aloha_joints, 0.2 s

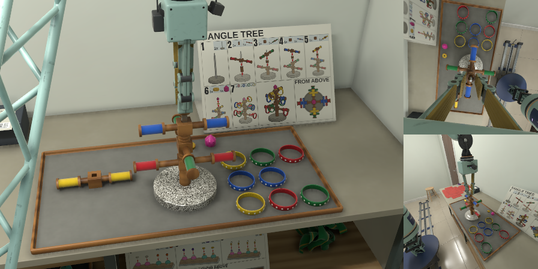R joints 26 32 100 0 48 63, 712 -339 1080, 0 0 -100, -100 -1 0, 28. Torso joints 144. Camera -222 -197 1642, 80 -16 -57, -19 -98 1
[0.461, 0.559, 1.745, -0.001, 0.839, 1.103, 0.16, 0.144]

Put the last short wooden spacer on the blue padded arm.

[0.461, 0.575, 1.763, -0.002, 0.803, 1.103, 0.11, 0.144]
